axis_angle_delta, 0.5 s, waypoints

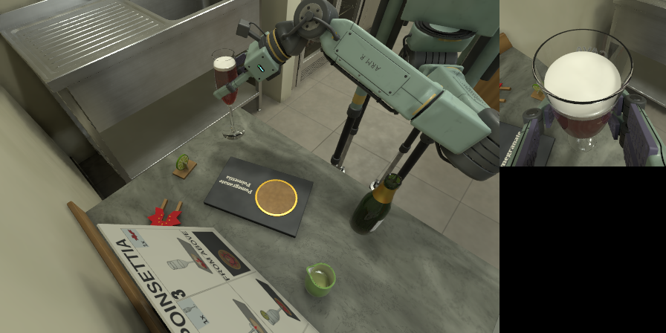R 598 -392 1063, 32 -72 -61, -91 -40 0, 53. Base. Camera 1008 -44 1434, -49 -35 -80, -53 85 -4

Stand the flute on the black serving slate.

position: 9.0 15.7 -0.1; rotation: -0.18 0.10 -0.98 1.4; gripper: 4.5
base: 0.0 0.0 0.0
